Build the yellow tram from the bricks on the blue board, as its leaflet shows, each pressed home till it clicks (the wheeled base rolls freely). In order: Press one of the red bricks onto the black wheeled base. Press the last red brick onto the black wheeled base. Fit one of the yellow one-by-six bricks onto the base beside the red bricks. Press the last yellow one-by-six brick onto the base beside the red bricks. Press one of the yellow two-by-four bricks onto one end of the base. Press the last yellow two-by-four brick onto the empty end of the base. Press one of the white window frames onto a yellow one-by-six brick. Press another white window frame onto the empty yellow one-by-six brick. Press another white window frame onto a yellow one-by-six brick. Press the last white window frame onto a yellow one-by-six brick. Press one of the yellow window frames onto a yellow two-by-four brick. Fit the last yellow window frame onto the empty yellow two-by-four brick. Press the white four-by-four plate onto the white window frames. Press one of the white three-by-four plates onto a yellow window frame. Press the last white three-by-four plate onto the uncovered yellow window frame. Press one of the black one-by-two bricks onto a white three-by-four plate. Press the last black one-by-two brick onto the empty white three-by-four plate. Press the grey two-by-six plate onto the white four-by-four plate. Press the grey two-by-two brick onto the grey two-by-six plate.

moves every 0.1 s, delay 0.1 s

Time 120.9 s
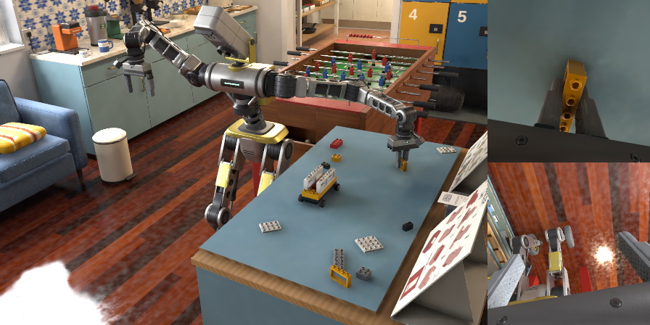C527 R384655723500600500415500553110e382607795 L641728676500600500402500478015e605668738

L469467488500491500500e501491503
L454471481500486500500e501497498
L444477476500484501500e501499494
L439482475500482501500e502498487
L437485474500481501500e502499480
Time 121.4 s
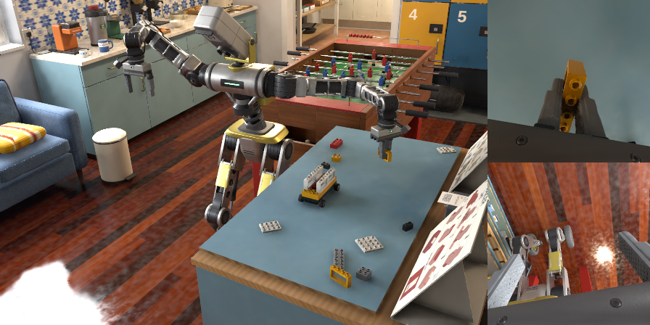C527 R384655723500600500415500553110e382607795 L619712666500600500410500457015e605665738

L436486474500482501500e503490473
L436487474500482501500e503486469
L436487474500481501500e500492461
L438487474500481500500e497494455
L441490476500482500500e494493454
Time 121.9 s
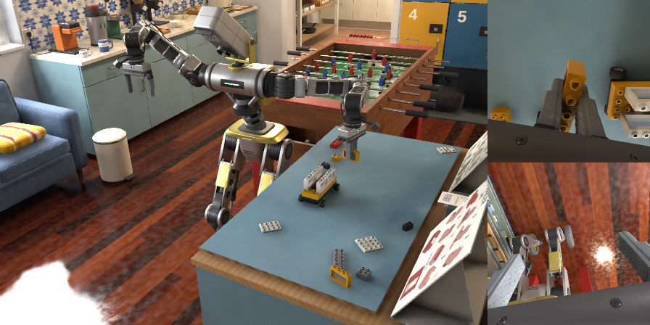C527 R384655723500600500415500553110e382607795 L583704652500600500430500428015e606660723

L453496481500486501500e493495463
L467499486500490501500e493498473
L483501493500494501500
hold
hold
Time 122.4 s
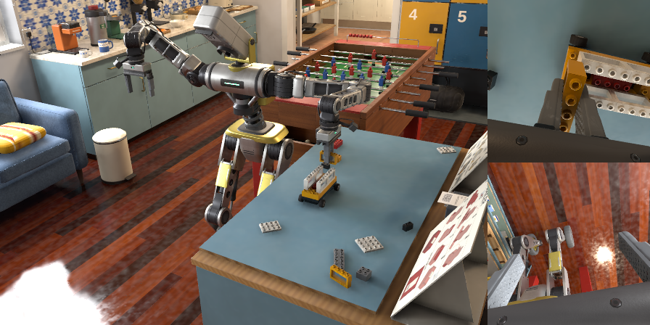C527 R384655723500600500415500553110e382607795 L564703645500600500446500416015e603658705

hold
hold
L500511500
L501521500
L501524501
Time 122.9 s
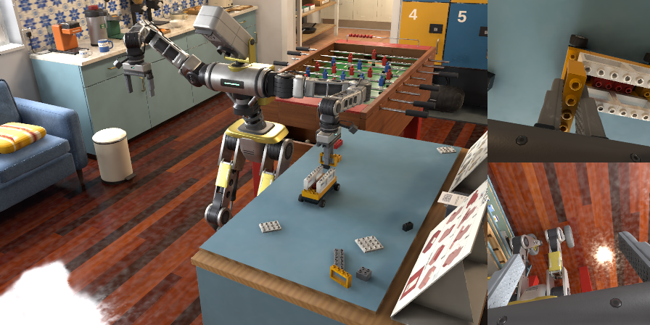C527 R384655723500600500415500553110e382607795 L564706645500600500446500416015e603658705

L500521501
L500513500
L499506498
L499503499
L500503500
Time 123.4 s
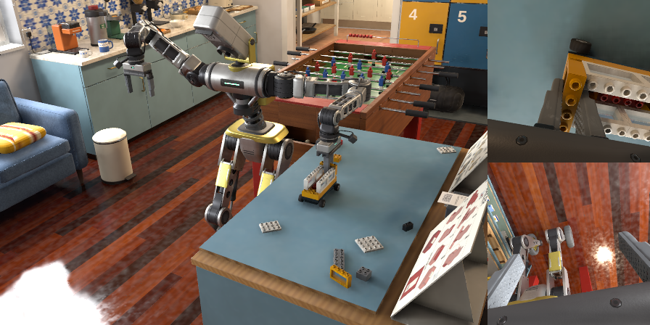C527 R384655723500600500415500553110e382607795 L564714645500600500446500416015e603658706

L500503500
L500503500
L500504500
L500506500
L500509500
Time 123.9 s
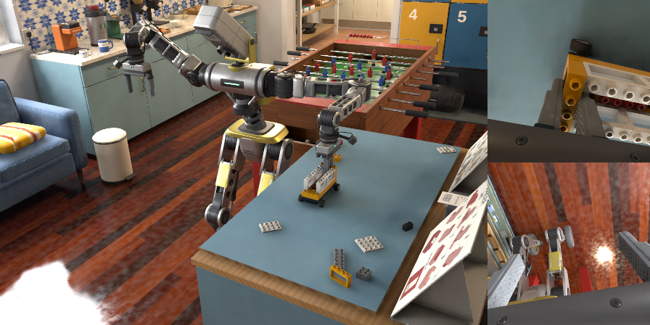C527 R384655723500600500415500553110e382607795 L564715645500600500446500416015e603657706

L500510500
L501509501
hold
hold
hold
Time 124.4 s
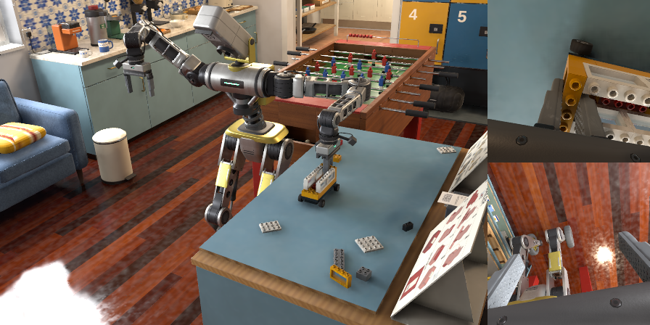C527 R384656724500600500415500553110e382607795 L564716644499600499446499416015e603657705

L501505502
L501502502
L501501501
L500501500500500500510
L500501500500500500508
